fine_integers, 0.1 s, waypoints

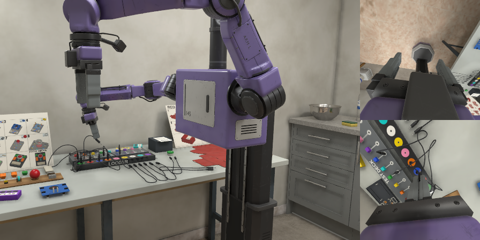R 313 -660 166, -21 7 -97, 37 93 -1, 5. L 537 151 429, 0 0 -100, 0 -100 0, 94. Base. Camera 712 907 503, -49 -86 -16, -87 49 1
31305,-66044,16586,-5590,-28623,-458,528,53692,15085,42856,-31415,-2,19,9400,0,0,0

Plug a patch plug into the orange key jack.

33325,-73705,15889,-8861,-32262,1690,44,53678,15064,42879,-31407,-3,4,9400,-5,0,1
